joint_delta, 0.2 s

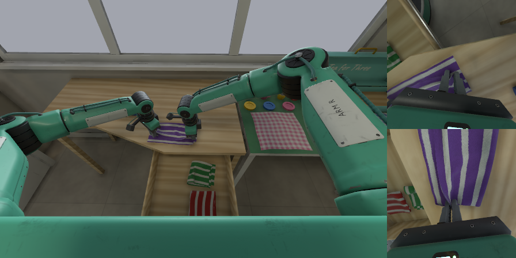R joints 92 5 -125 83 94 -62 -13, 575 -1 760, 1 -11 -99, 100 0 1, 5. L joints 68 40 -88 94 71 -79 -168, 591 204 763, 0 0 -100, 69 72 0, 12. Torso joints 610. Base. Head 0 52. Camera 131 1 1394, 61 0 -79, 0 -100 0

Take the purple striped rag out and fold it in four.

R500500500500500499500504 L499501500500502499499505
